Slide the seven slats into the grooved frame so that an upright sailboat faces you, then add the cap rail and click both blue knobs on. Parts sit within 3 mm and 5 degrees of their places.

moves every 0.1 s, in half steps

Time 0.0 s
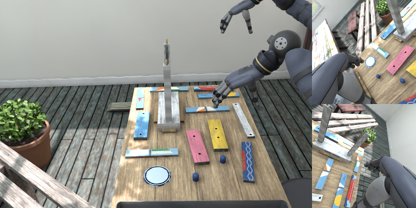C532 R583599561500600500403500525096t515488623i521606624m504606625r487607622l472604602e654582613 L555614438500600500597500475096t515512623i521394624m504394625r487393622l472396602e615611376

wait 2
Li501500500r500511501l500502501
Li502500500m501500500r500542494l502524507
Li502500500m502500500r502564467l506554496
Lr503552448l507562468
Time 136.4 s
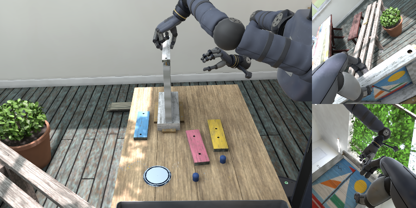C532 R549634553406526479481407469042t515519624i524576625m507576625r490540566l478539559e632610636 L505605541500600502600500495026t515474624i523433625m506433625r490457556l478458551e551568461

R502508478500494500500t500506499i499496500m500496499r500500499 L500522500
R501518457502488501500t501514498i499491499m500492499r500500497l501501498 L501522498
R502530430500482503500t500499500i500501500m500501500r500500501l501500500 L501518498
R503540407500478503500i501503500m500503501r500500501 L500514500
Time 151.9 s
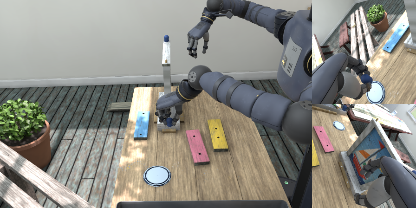C532 R544623558500600500421500439047t515516624i524578626m506578625r490540566l479539560e611596634 L503637456497600500590503456012t515468624i525440625m506441625r490458556l478458551e574590380

R514516496 L463414578502508501500
L469416580502510501500e450458560
L478418582502510501500e452452566
L488420588500510500500
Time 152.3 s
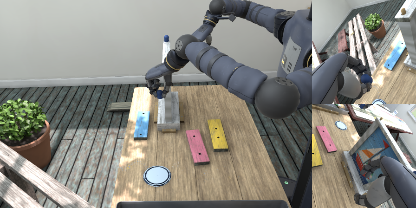C532 R546625558500600500421500439047t515516624i524578626m506578625r490540566l479539560e613596634 L496619473497600501587503450012t515468624i525440625m506441625r490458556l478458551e563581393

L498426596500512500500
R500500500 L508434602500516500500
L517442603500516497500
L525450602500516497500e473466578
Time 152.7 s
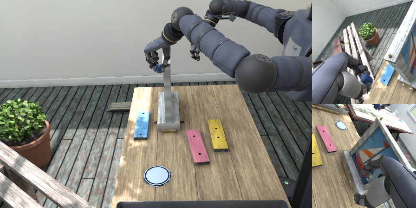C532 R546625558500600500421500439047t515516624i524578626m506578625r490540566l479539560e613596634 L498605494498600501581502441012t515468624i525440625m506441625r490458556l478458551e554574409

L531454602500518497500e480462579
L528472584498514499500t504474490i497515494m499512494r500499500e486478563
L517500549498508499500e490500535
L506518518e494508511
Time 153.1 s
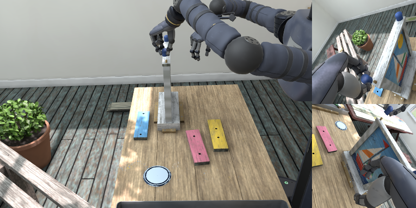C532 R546625558500600500421500439047t515516624i524578626m506578625r490540566l479539560e613595634 L503598510499600499575500434012t516468624i525440625m506441625r490457556l478458551e551569422

Le499502502
hold
L502498501
hold
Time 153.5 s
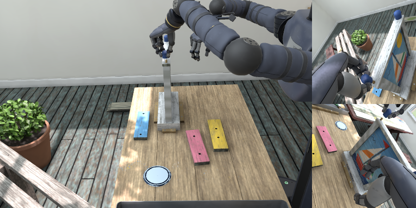C532 R546625558500600500421500439047t515516624i524578626m506578625r490540566l479539560e613595634 L503601511500600500575500434012t516468624i525440625m506442625r490457556l478458551e551570422

hold
hold
L503500497
R500502500 L504500495
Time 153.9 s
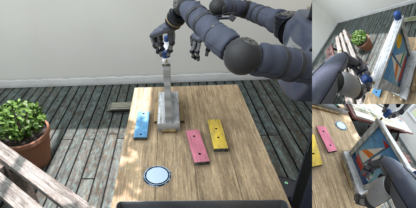C532 R546625558500600500421500439047t515516624i524578626m506578625r490540566l479539560e613595634 L503601511500600500575500434012t516468624i525440625m506442625r490457556l478458551e551569422

R500502500
hold
hold
L500504500
L500508503
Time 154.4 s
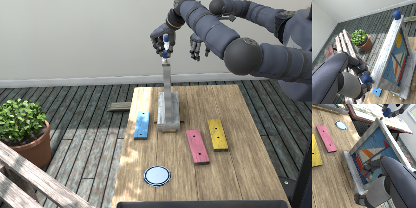C532 R546625558500600500421500439047t515516624i524578626m506578625r490540566l479539560e613596634 L504601511500600500575500434012t516468624i525440625m506442625r490457556l478458551e551570422

L500512503
L502514501
L500516500
L498516499
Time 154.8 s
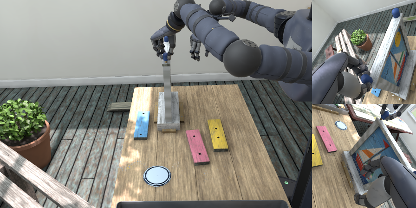C532 R546625558500600500421500439047t515516624i524578626m506578625r490540566l479539560e613596634 L504603512500600500575500433012t516468624i525440625m506442625r490457556l478458551e551571422

hold
hold
hold
Li496515494m500510495
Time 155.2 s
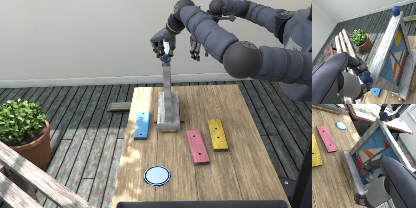C532 R546625558500600500421500439047t515516624i524578626m506578625r490540566l479539560e613596634 L504605511500600500575500434012t516468624i525440625m506442625r490457556l478458551e551572421

Lt502480493i497512496m500508497
L500502500t501493498i499504499m500503499
Lt500501500i501499500m499499500
Lt500502500i501498500m500498500
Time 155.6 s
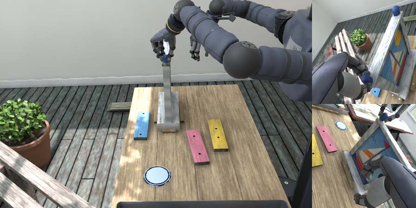C532 R546625558500600500421500439047t515516624i524578626m506578625r490540566l479539560e613596634 L504605511500600500575500434014t516469624i525439626m506441625r490457556l478458551e551572421

Lt500503500i500497500m500497500
Lt500503500i500496500m500496500
Lt500506500i499494500m500492500r500501502l500502504
Lt499503500r500502506l500501503
